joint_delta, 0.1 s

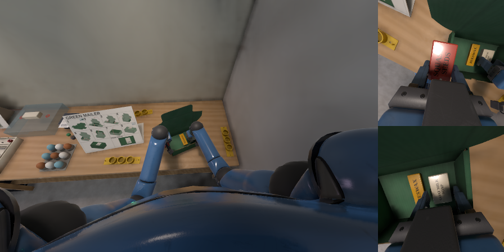R joints -14 9 81 1 -74 -1, 533 -98 45, 26 8 -96, 26 -96 0, 60. L joints -23 1 112 -9 -101 35, 453 97 161, 23 7 -97, 26 -96 -1, 55. Torso joints 787. Base. Camera 98 -11 902, 52 -8 -85, -15 -99 0

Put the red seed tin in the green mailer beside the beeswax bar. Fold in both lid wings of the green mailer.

R500495586500420501507 L456552405487551547495 B500500500
